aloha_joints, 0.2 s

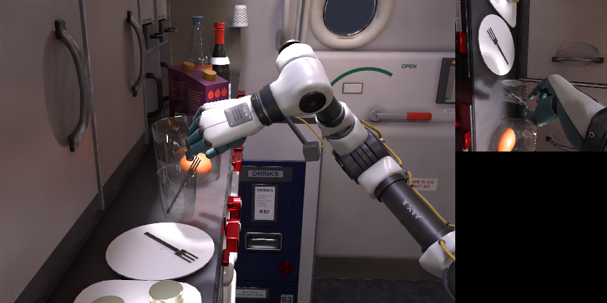R joints 52 118 93 -105 86 159, 305 -597 119, -3 -75 -66, 99 -13 9, 14, tips 15 27 124, 15 67 125, 7 44 74, -10 40 66, -22 39 60. Torso joints 222. Camera 783 -4 391, -64 -70 -33, -74 67 0
[0.911, 2.065, 1.616, -1.826, 1.494, 2.770, 0.14, 0.015, 0.027, 0.124, 0.015, 0.067, 0.125, 0.007, 0.044, 0.074, -0.010, 0.040, 0.066, -0.022, 0.039, 0.060, 0.222]

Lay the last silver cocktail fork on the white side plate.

[0.956, 1.983, 1.635, -1.915, 1.529, 2.758, 0.11, 0.015, 0.030, 0.124, 0.015, 0.064, 0.125, 0.007, 0.044, 0.073, -0.010, 0.041, 0.066, -0.022, 0.039, 0.059, 0.222]
